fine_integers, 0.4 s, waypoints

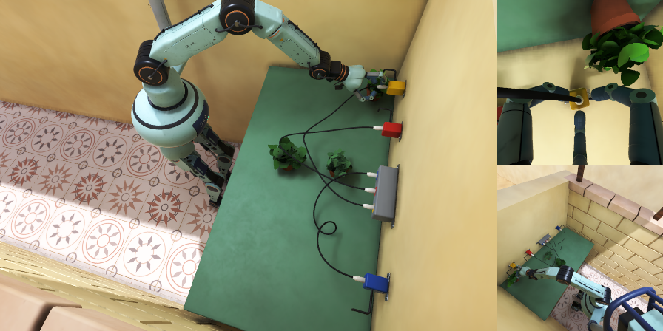R 776 189 147, 87 17 -47, 19 76 62, 37, tips 0 -26 133, 23 13 133, -23 13 133. Base. Camera 655 -669 1043, -26 42 -87, 95 28 -15
77597,18892,14672,6090,20230,5944,3688,0,-2602,13285,2290,1312,13298,-2345,1321,13272,0,0,0

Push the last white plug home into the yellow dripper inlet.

78038,18813,14672,5042,17903,4354,2274,0,-2172,13283,1496,839,13295,-1619,942,13270,28,-44,0
